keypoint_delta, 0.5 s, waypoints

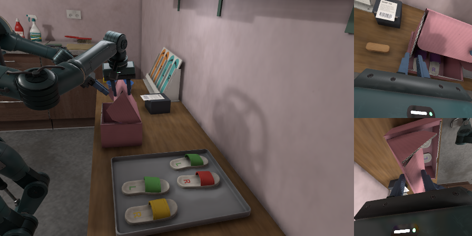R -190 314 896, 2 94 33, -97 10 -23, 42. L -287 358 1015, 73 66 19, 27 -3 -96, 20. Base. Camera 517, 3 41 91, 100 -8 0

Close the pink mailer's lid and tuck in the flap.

R460525491532482508556500514 L466479534499500500499500500 B500500500
